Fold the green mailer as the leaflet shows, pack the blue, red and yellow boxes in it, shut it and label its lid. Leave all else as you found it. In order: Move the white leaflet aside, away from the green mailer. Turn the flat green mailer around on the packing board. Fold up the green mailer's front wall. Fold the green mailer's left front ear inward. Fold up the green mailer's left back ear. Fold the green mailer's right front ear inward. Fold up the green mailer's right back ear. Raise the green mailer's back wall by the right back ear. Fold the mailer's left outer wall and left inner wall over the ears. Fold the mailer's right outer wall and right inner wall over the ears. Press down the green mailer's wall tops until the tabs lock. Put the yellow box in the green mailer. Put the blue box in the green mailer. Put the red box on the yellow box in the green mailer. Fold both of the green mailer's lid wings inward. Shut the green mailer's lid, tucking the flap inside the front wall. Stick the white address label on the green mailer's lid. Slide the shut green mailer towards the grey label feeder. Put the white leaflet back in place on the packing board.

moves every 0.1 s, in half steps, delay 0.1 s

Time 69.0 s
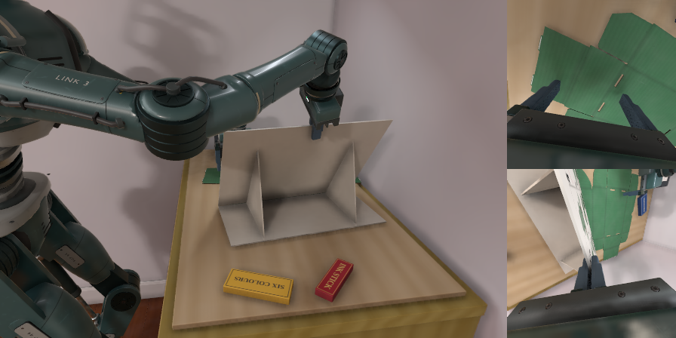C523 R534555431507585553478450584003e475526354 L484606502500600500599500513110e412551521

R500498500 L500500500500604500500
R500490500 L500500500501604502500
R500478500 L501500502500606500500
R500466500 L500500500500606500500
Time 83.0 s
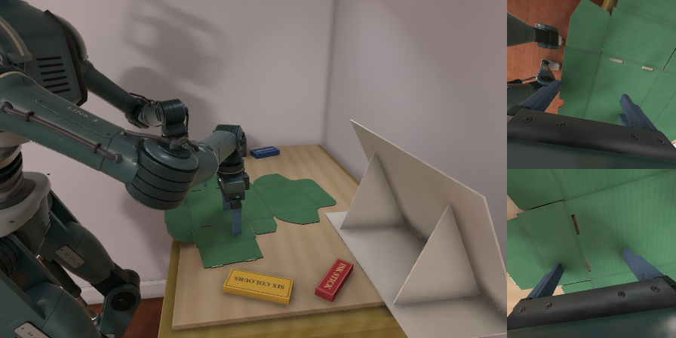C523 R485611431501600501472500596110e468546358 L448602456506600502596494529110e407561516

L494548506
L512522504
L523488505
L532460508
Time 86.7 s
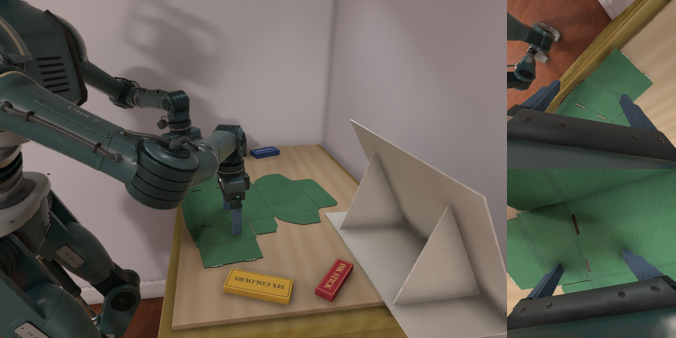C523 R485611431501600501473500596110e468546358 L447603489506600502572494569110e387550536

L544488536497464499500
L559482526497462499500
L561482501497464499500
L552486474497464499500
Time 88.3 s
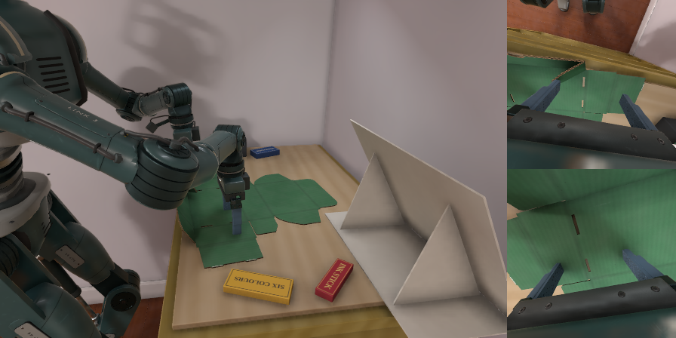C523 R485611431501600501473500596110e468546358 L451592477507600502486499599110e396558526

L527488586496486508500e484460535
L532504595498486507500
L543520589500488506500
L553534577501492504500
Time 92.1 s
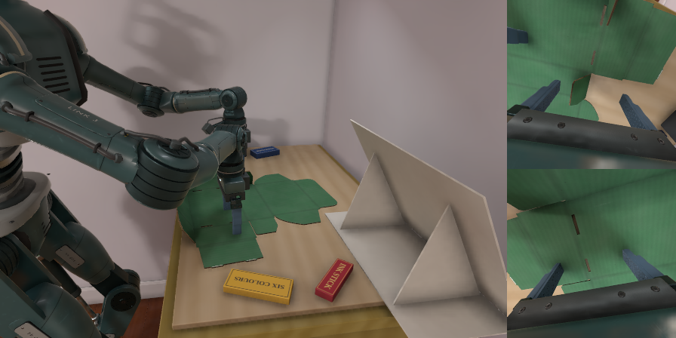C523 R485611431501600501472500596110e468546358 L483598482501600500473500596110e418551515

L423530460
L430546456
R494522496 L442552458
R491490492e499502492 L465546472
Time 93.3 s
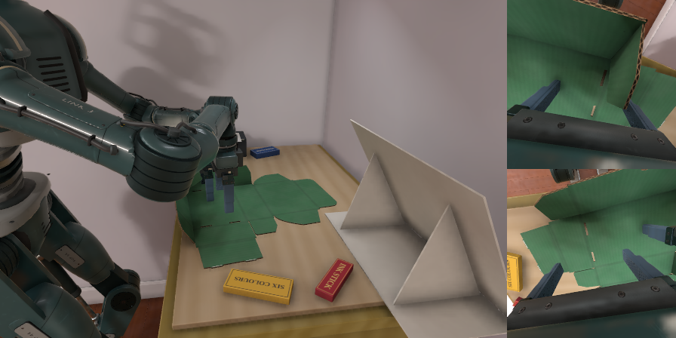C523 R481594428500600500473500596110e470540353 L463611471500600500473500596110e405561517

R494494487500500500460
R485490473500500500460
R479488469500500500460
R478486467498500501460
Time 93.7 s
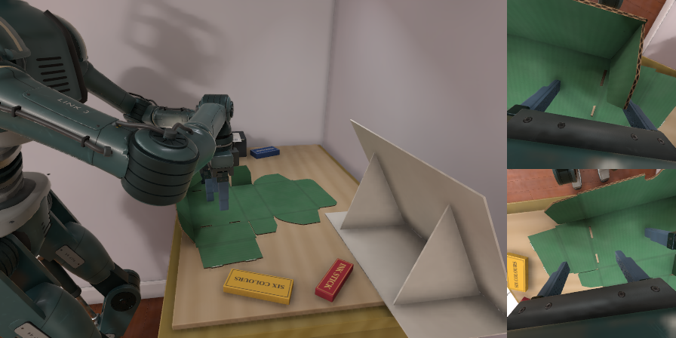C523 R478592424501600500473500596081e470540350 L463611471500600500473500596110e405561517

R477486468498500501460
R472490467500500500463
R457496460
R444502453501498497500
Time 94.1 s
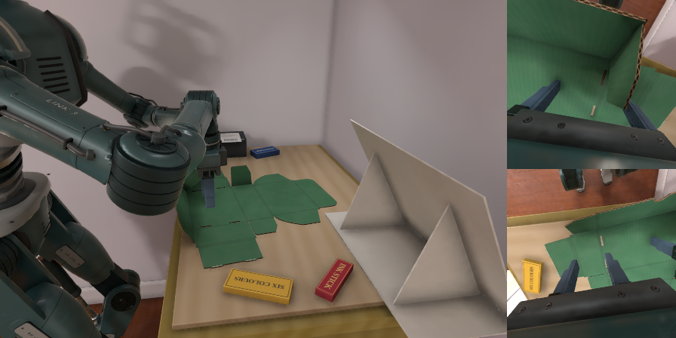C523 R472589417501600500473500596044e469539342 L463611471500600500473500596110e405561517

R432508449500498494500
R428514448500500494500
R442530458501500496500
R461550471501500497500
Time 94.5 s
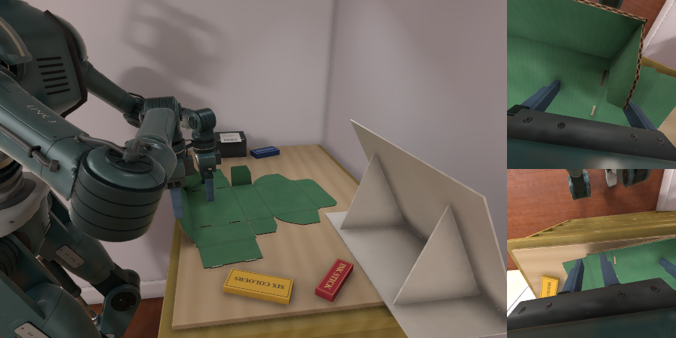C523 R457591405506600502472500596030e464540331 L463611471500600500473500596110e405561517

R481574487
R499584498
R526548496
R550500492
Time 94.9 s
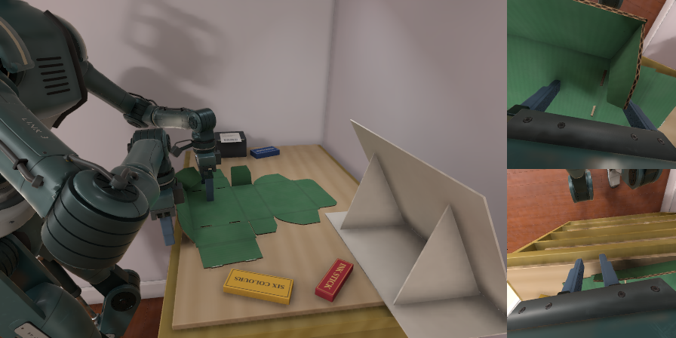C523 R454606403506600502472500596030e459546327 L463611471500600500473500596110e405561517

R566474503
R573466524
R561468556
R539476578
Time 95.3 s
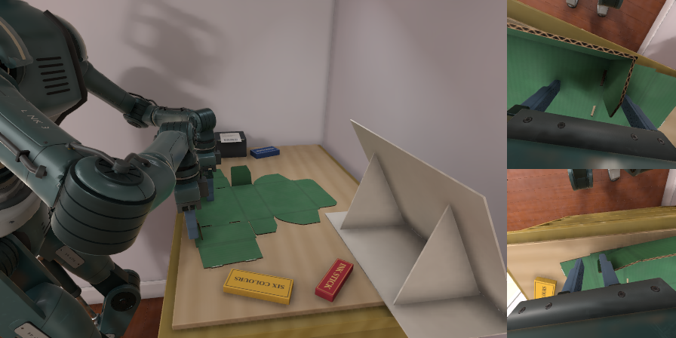C523 R468601405507600502472500596030e461542327 L463611471500600500473500596110e405561517

R513490578e520516573
R495504567
R479516551
R468524542
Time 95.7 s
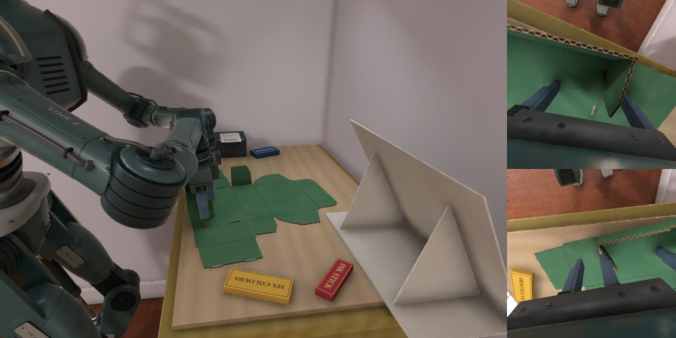C523 R469599421507600502472500596030e466544343 L463611471500600500473500596110e405561517

R460526530
R458524518
R473514509
R492496503
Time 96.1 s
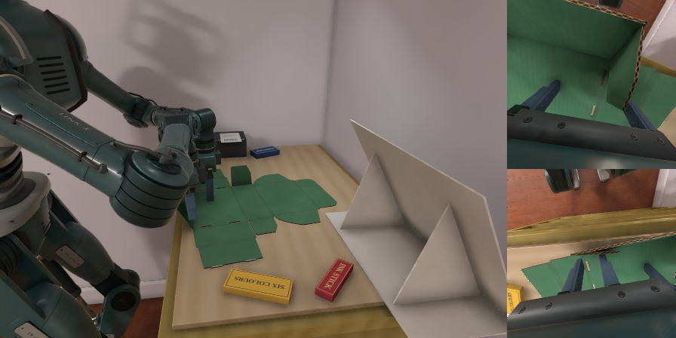C523 R460604426507600502472500596030e466548350 L463611471500600500473500596110e405561517

R504458499500500500500
R511426496
R527432485499500504500
R544456473497500509500
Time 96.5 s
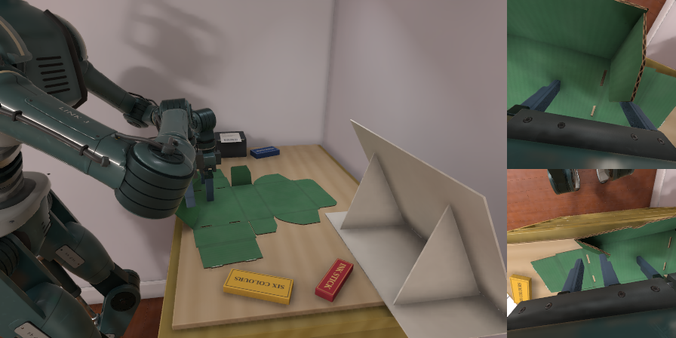C523 R461593426507600502472500596030e467545350 L463611471500600500473500596110e405561517

R563480460496500512500
R575498452496500514500
R580510450497502516500
R580516456496500514500
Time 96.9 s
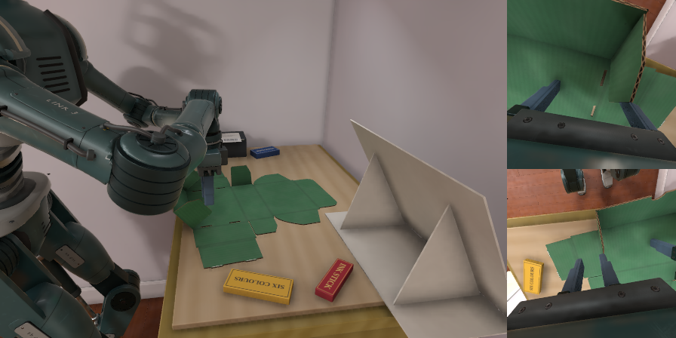C523 R475589416497600499472500596030e469539343 L463611471500600500473500596110e405561517

R583528470495500510500
R583540483494500508500
R582550492494500506500
R580554494493500504500
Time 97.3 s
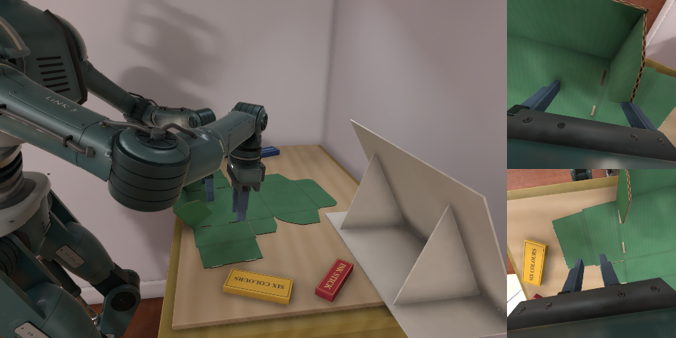C523 R493596410489599495472501596030e469538342 L463611471500600500473500596110e405561517

R579554497493500504500
R573554499493500504500
R549550501
R518540504
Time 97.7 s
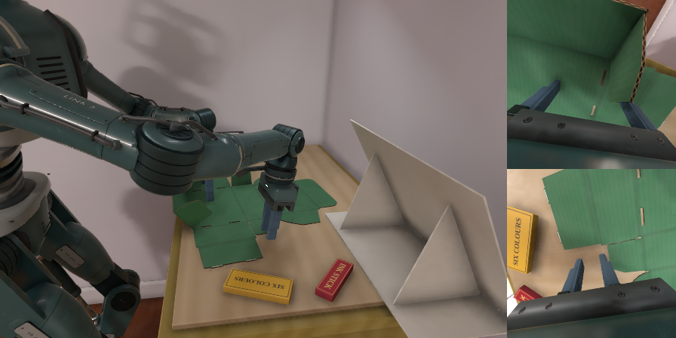C523 R508607409484598490472505596030e471539355 L463611471500600500473500596110e405561517

R501524515
R497510522
R497504518 L500524500
hold
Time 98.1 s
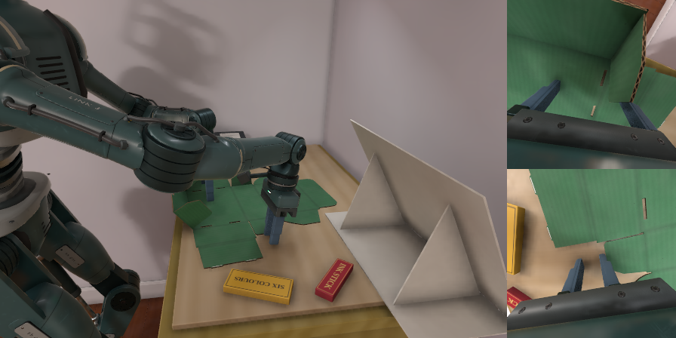C523 R509611412485598490472505596030e471540360 L463611471500600500473500596110e405561517

hold
R499494504
R499480504
R497466511
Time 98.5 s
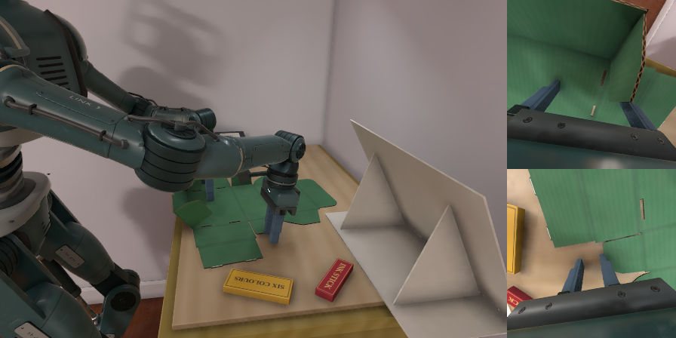C523 R509610412485598490472506596030e471540360 L463611471500600500473500596110e405561517

R496458518
R492458528
R490458539
R487466549503500503500
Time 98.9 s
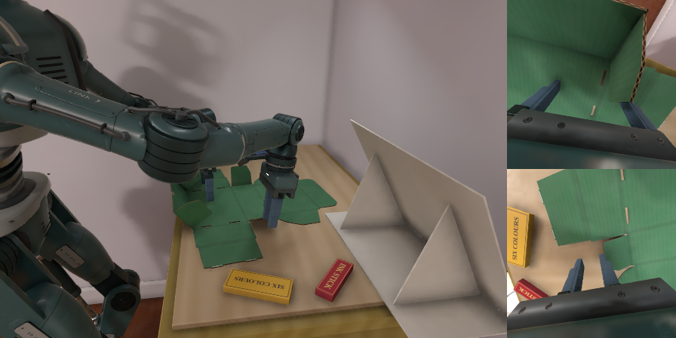C523 R508601415485598490473506596029e472537360 L463611471500600500473500596110e405561517

R485478556505500503500e500502532
R486498558507500502500
R486512553507500502500
R488522553505500503500
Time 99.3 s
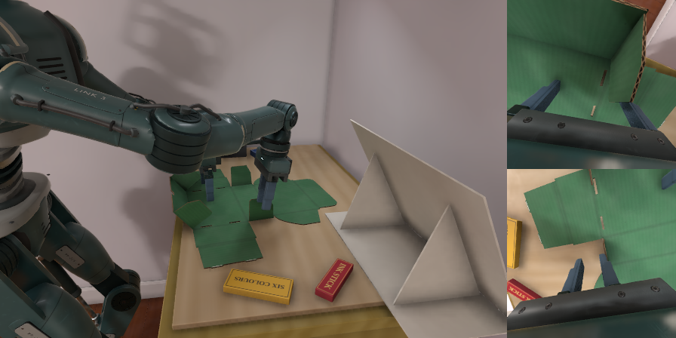C523 R504597426484599494472502596030e472536366 L463611471500600500473500596110e405561517

R487530551
R489538544
R493544536
R498546524
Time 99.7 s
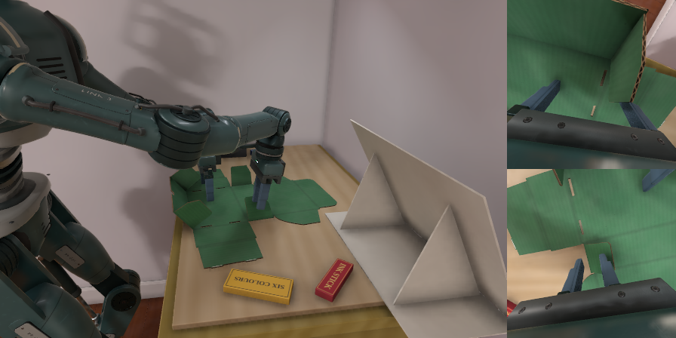C523 R501603437483598495472500596030e470538376 L463611471500600500473500596110e405561517

R499540515
R499502509499500503500
R500460506498500507500
R500442506499500509500
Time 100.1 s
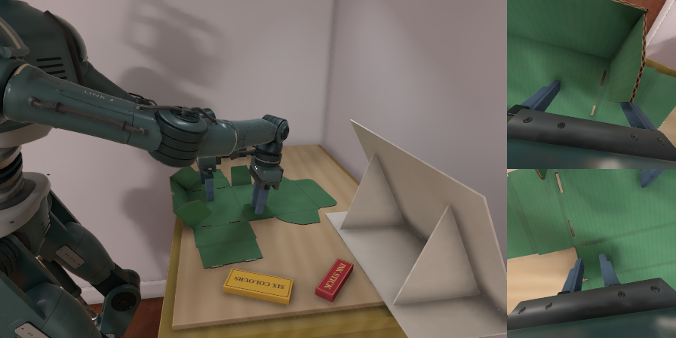C523 R501606439482598494472500596030e468540381 L463611471500600500473500596110e405561517

R501446502499500509500
R502484487498500507500
R505522471498500507500
R505542465498500507500
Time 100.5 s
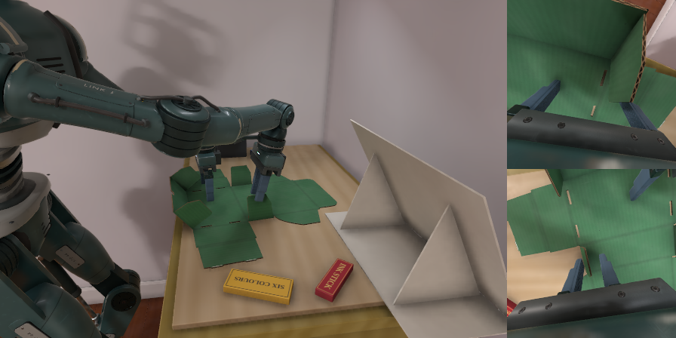C523 R500599438476597493472500596030e470536381 L463611471500600500473500596110e405561517

R506540466
R504526480499500503500
hold
hold
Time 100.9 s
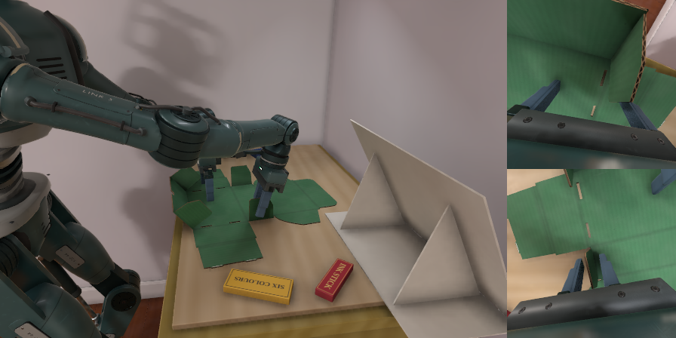C523 R501606432474596493472500596030e470539378 L463611471500600500473500596110e405561517

hold
R502502499
R502502499500500500470
hold
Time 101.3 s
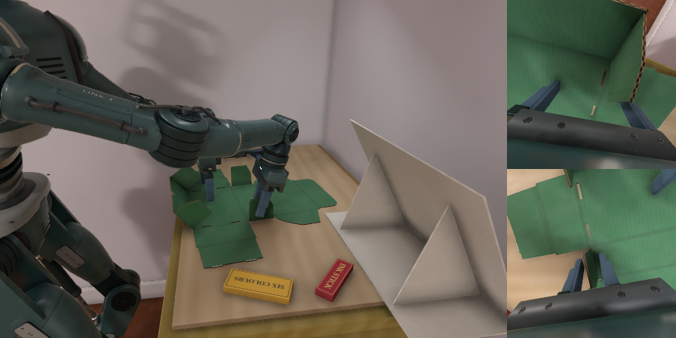C523 R501605432474596492472500596029e470539378 L463611471500600500473500596110e405561517

hold
hold
hold
hold
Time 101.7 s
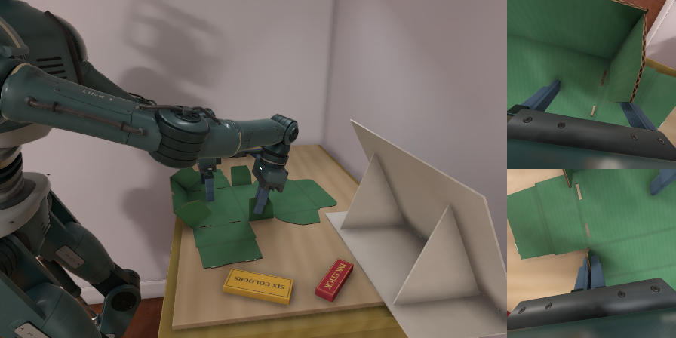C523 R501605432474596493472500596002e470539378 L464611471500600500473500596110e405561517

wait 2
R496498495502500487509
R487494492505500471500
R478492491508500466500
R473494490508500468500e497514429
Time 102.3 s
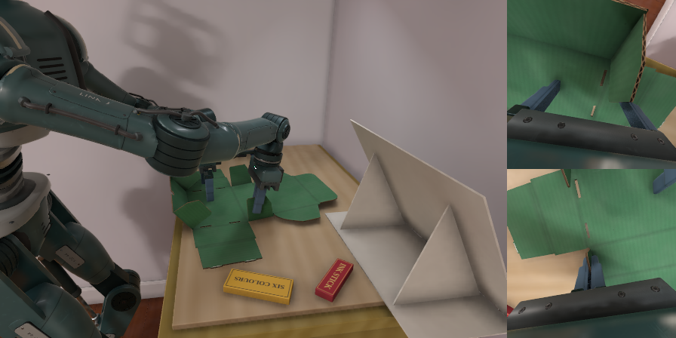C523 R499604431489599497473500596002e471540365 L464611470500600500474500597110e406561517

R470498491508498468500e492516437
R466502494508496468500
R466510494508496468509
R463518496509496470500
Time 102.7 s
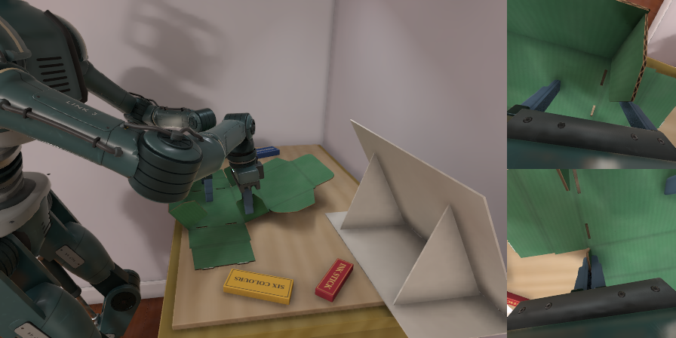C523 R496603430514599503474501597003e469542355 L463611470500600500476500597110e406561517

R463526496509496470500
R462536494508496472500 L502522506
R466552494506496485500 L501492504
R472568497500496500509 L501452504
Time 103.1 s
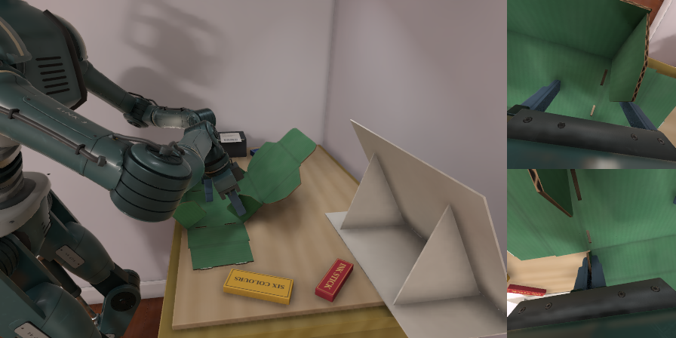C523 R491603429542590511474500597004e467545347 L463611470500600500476500597110e406561517

R480564498 L503418501e519474513
R497526499 L497412499e527454523
L480430492499498504500e522448528
L459456484499500509500e511454528
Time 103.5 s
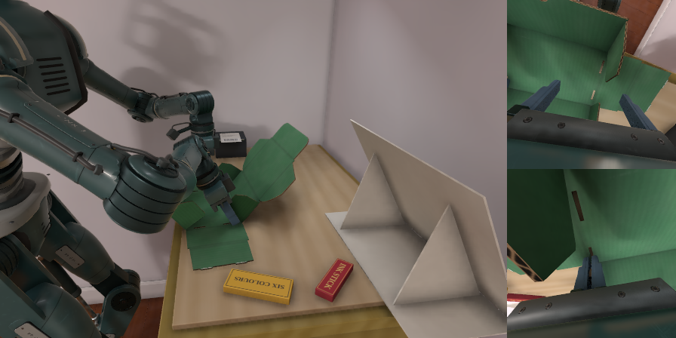C523 R488609428543589512473500596003e465548347 L462595470500600500473500596110e410552522

L437480475497500509500e501462529
L420498470496500512500e494472525
L413508468496500514500e487494513
L417512467496500514500e487504506
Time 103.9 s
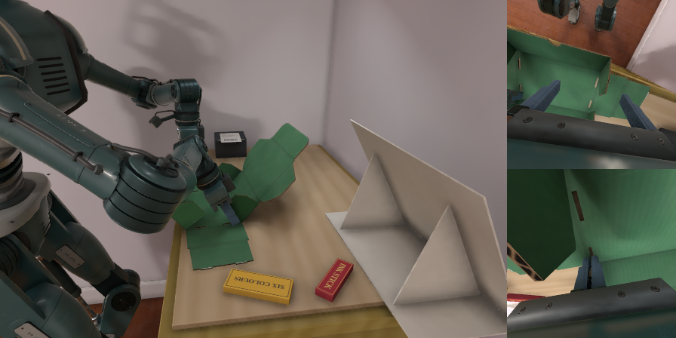C523 R488609428543589512473500596003e465548347 L449591465494600498473500596110e410547526

L439536474497500509500e489504506
L470560487498500507500e488510502
L507542502
L542510513500498500500
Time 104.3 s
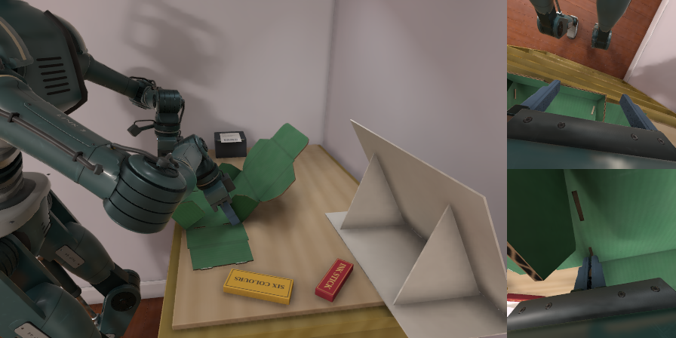C523 R488609428543589512473500596003e465548347 L435597460486599496474500596110e407548528

L554496516
L542492511
R497524499502500493500 L525492506
R497524499506500479500
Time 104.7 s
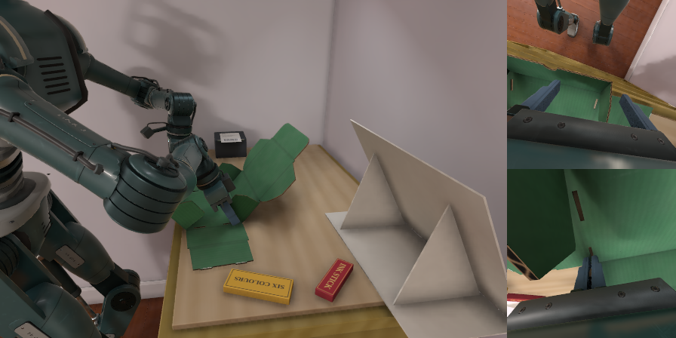C523 R488609428543589512473500596003e465548347 L444598462486599496473500596110e410547526

R502520499506498475500
R506516500506498479500e503496501 L503500503
R509514501503500489500e513482506 L508478510499500498500
R507514502501500497497e508490506 L514450523501500496500
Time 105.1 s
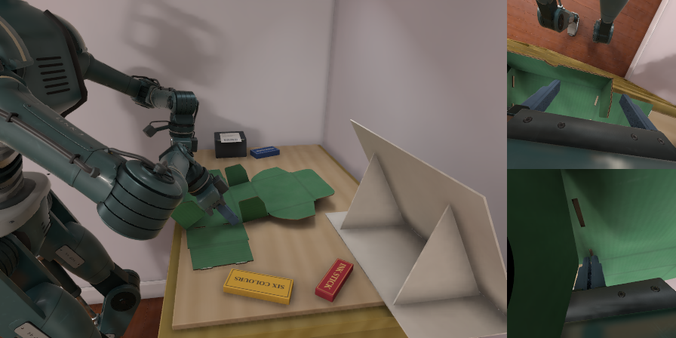C523 R488609428558580517472500596003e464549346 L445597463487599496473500596110e410547526

L532456546504500492500
R504516499 L551482569504500488500
L560498579504500486500
L541502554
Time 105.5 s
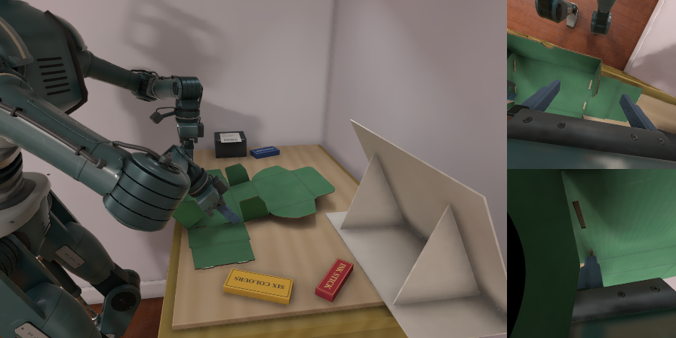C523 R488609429560578517472500596000e466547346 L451589472493600498473500596110e408541531

hold
hold
R502502499500500500500 L502502499
L503502501
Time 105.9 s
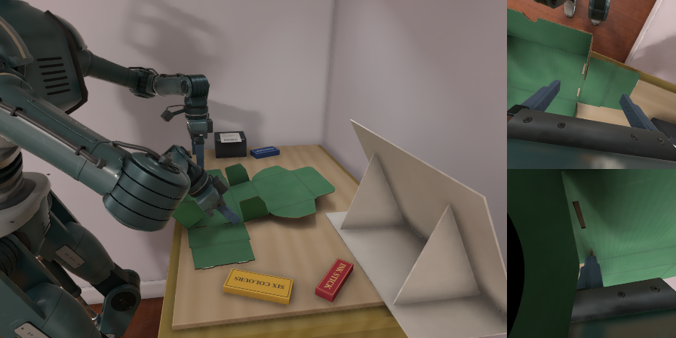C523 R488609429560578518472500596000e466547346 L457589479496600499473500596110e407540533

R503502501
hold
hold
R498508501 L513498519501500496500
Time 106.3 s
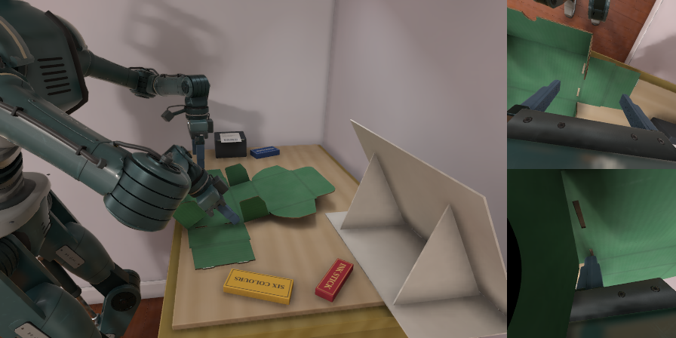C523 R488609429560578517472500596000e466547346 L457589479496600499473500596110e407540533

R498514501499500503500 L523498537502500493500
R498514501499500503500 L518498528501500496500
L507500508499500498500
L503502501
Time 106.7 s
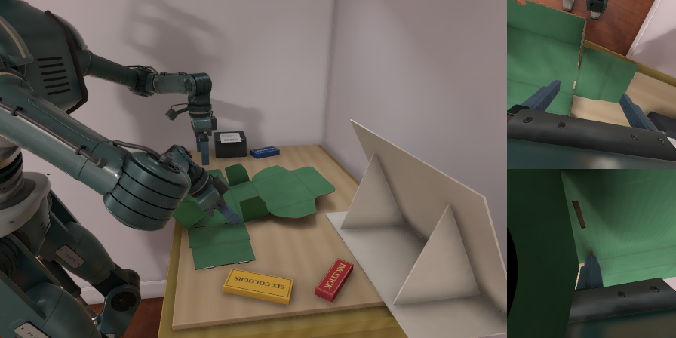C523 R488609429560578517472500596000e466547346 L460589484499600500473500596110e405538534

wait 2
R498514501
R498512501499500503530 L502502493
R501498502 L506502454500502500500
R503482501499500504500 L509508419500506500500
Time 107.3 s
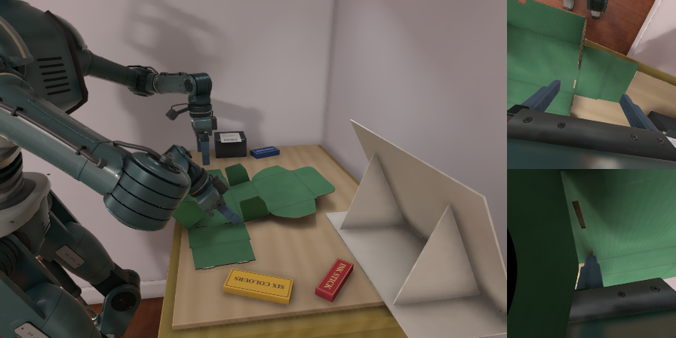C523 R488609429560578517473500596000e466547346 L460589483500600500473500596110e405539534

R499468498499502511500 L509534427
R489464493496502520500 L504564456
R484464491492502526500 L502580480
R481464487491502530500 L501584496
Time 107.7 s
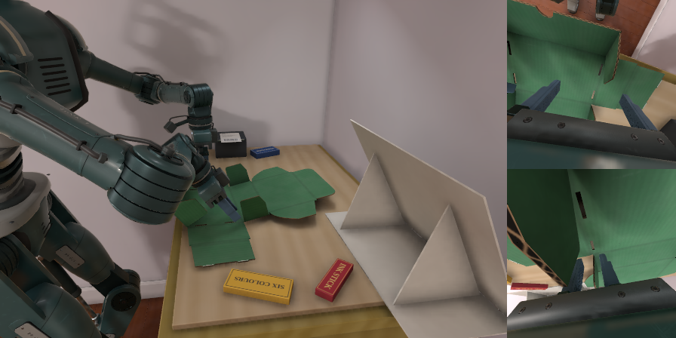C523 R488603428553584515473499596030e467544346 L462596469500600500475500597110e412545526

R478466484492504532500 L500564500
R475468481491502530500 L500542500
R468470475491500530500 L500532500
R465470470492502532500 L500530500e499504498
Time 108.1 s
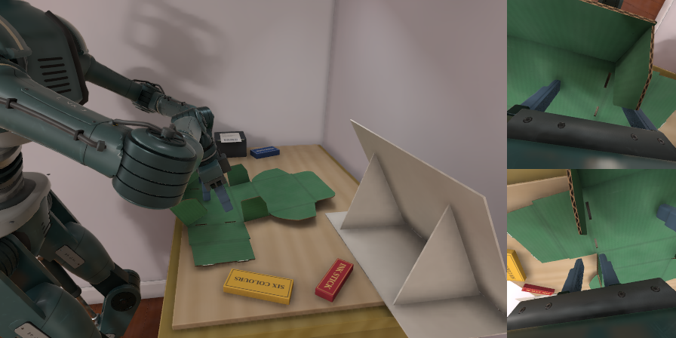C523 R483596425532594508475500597030e470538344 L462611468500600500475500597110e411550523

R462472468492502532500 L500526500
R467476471493500530500
R482486483496500518500
hold
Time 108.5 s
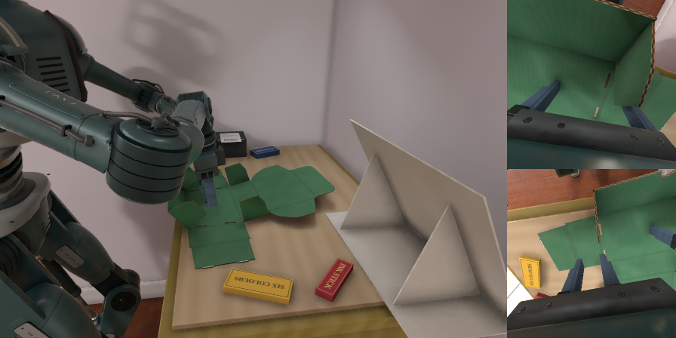C523 R474589418510600503475500597030e470534340 L462611469500600500475500597110e411550523

R503500501
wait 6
R504502501
hold
hold
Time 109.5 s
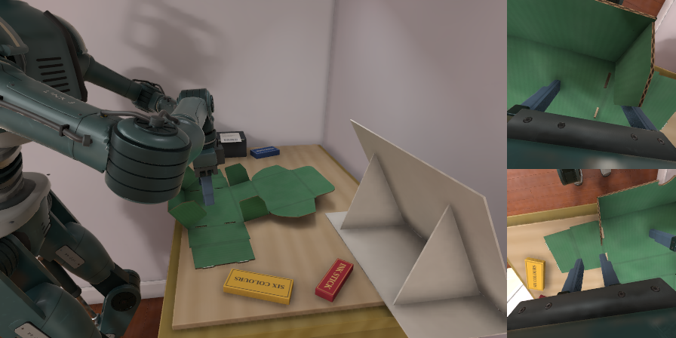C523 R474588417507600502475500597030e470534340 L462611469500600500475500597110e411550523

hold
R532506519495500516500
R558510535492500532500
R568508540491500537500
R566508539492500534500
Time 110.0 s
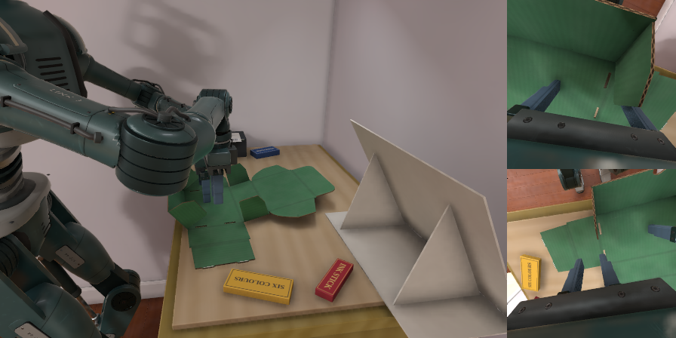C523 R480589420495600498475500597030e472534346 L462611469500600500475500597110e411550523

R561508537494500532500
R558510533493500530500
R544522525495500523500
R527542516496500514500
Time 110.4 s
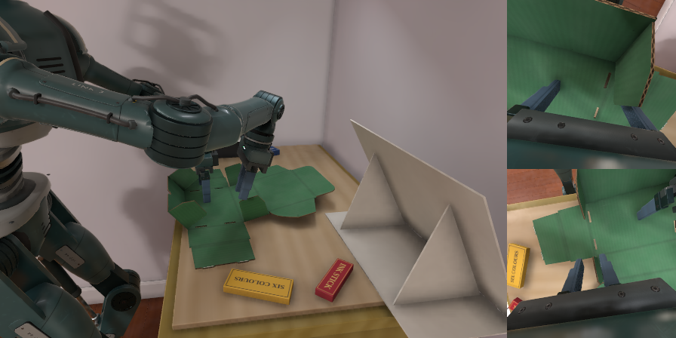C523 R493591428470595492475500597030e473533366 L462611469500600500475500597110e411550523

R515556508497500509500
R510562505498502507500
R507548502
R504524501498500501500
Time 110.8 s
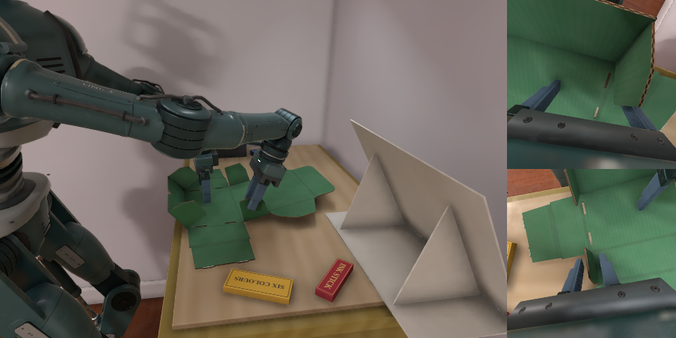C523 R496601431461592490475500597030e470536379 L462611469500600500475500597110e411550523

hold
hold
R504500501500500500470
hold
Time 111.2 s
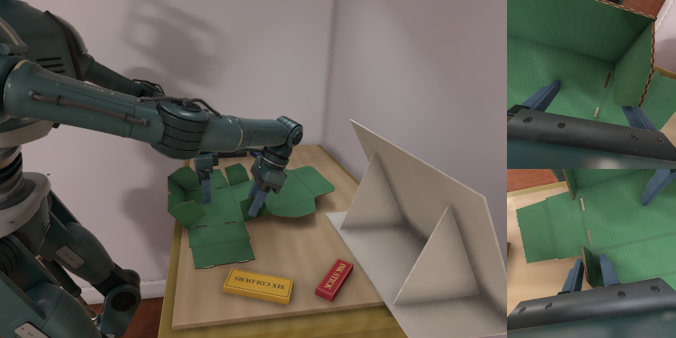C523 R496604431461591490475500597030e470537381 L462611469500600500475500597110e411550523

R503502501
hold
hold
hold
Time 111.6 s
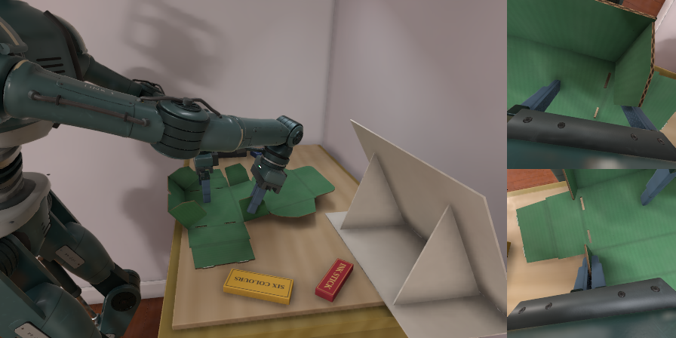C523 R496604431461591490475500597003e470536381 L462611468500600500475500597110e411550523

hold
R495502497
R486498496
R480498496502500493500
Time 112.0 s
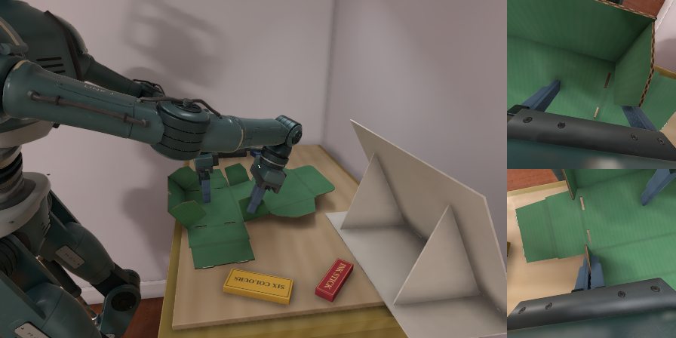C523 R496604431462592490476500597002e470537380 L462611468500600500476500597110e411550523

R478498497504498480500 L501526502
R478500497508498472500
R478504499508496472500
R478506499508496472500 L501526502500496500500
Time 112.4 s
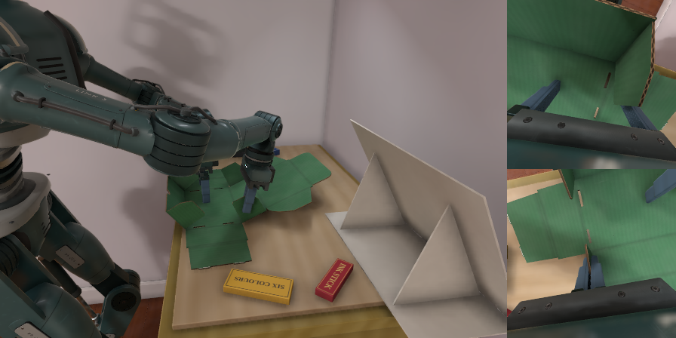C523 R494603430482598496477500597002e472537366 L462611468500600500477500597110e411550523

R478510499507496470500
R478512499506496468500e493512460
R480516498507496470500
R480520498507496470500
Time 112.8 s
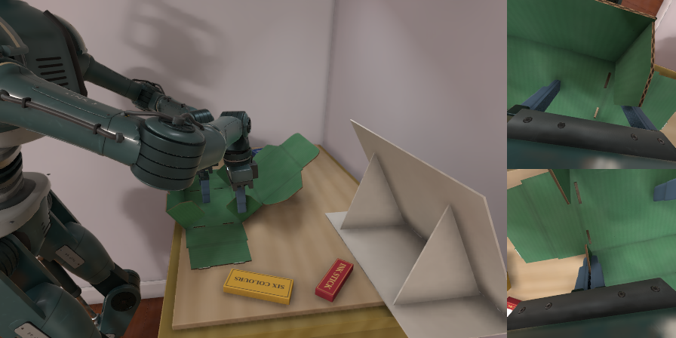C523 R491602429513599503477500597002e471538353 L462611468500600500477500597110e411550523

R482522497506496468500
R482526497504496469500
R484530497505496471500
R484534497504496480500
